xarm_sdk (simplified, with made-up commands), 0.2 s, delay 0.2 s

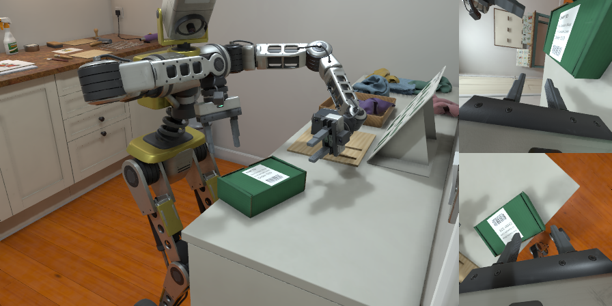R 339 -141 168, 26 -3 -96, -44 -89 -9, 60. L 499 44 138, -8 -98 -21, 9 20 -98, 41. Base. Camera 976 -843 597, -60 68 -43, 75 66 1
right.set_servo_cartesian([338.6, -141.2, 167.8, -174.8, -14.4, -27.4])
right.set_gripper_position(466)
left.set_servo_cartesian([499.4, 44.4, 138.1, -102.1, 4.3, 174.7])
left.set_gripper_position(313)
base.move(0.0, 0.0, 0.0)

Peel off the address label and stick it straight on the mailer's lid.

right.set_servo_cartesian([332.8, -147.0, 170.8, -175.1, -14.5, -27.9])
left.set_servo_cartesian([499.5, 44.3, 137.9, -102.1, 4.3, 174.7])
